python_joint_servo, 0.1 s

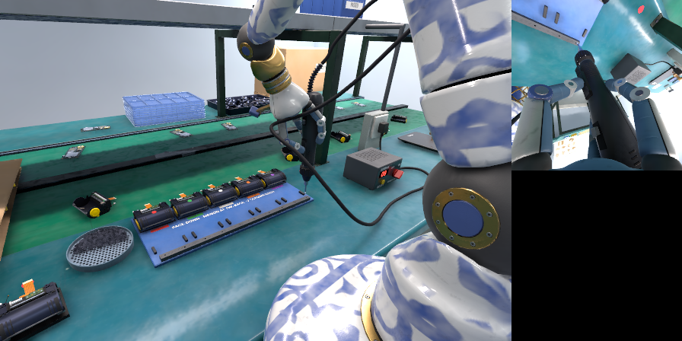R joints 14 25 4 104 -38 65 103, 444 -213 177, -23 -50 -84, 2 -86 51, 36, tips 0 -30 146, 20 12 149, -22 9 149. Torso joints 478. Base. Camera 41 283 399, 69 -57 -44, -63 -78 3
arm.servo_j([0.253, 0.443, 0.069, 1.824, -0.663, 1.128, 1.795])
arm.gripper.move(0.036)
arm.move_thumb(0.000, -0.030, 0.146)
arm.move_index(0.020, 0.012, 0.149)
arm.move_middle(-0.022, 0.009, 0.149)
torso.move(0.478)
base.move(0.000, 0.000, 0.000)

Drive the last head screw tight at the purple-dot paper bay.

arm.servo_j([0.244, 0.497, 0.073, 1.663, -0.639, 1.221, 1.733])
arm.gripper.move(0.021)
arm.move_thumb(0.000, -0.021, 0.144)
arm.move_index(0.001, 0.001, 0.139)
arm.move_middle(-0.002, 0.001, 0.139)
